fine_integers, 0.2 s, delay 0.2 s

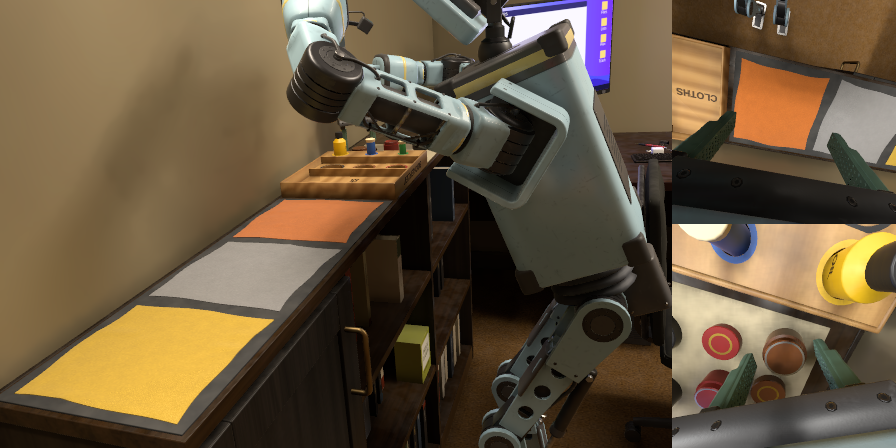R 531 -335 33, -1 0 -100, 86 51 -1, 69. L 384 197 259, 0 0 -100, 0 100 0, 110. Base. Camera -106 1345 429, 38 -86 -33, -92 -37 -10
53100,-33536,3348,-15568,-27242,77,6938,38446,19729,25928,-23,-31412,-67,11000,0,0,0

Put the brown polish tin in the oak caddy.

53099,-33536,2748,-15572,-27243,70,6938,38438,19750,25908,-20,-31409,-62,11000,-6,10,0
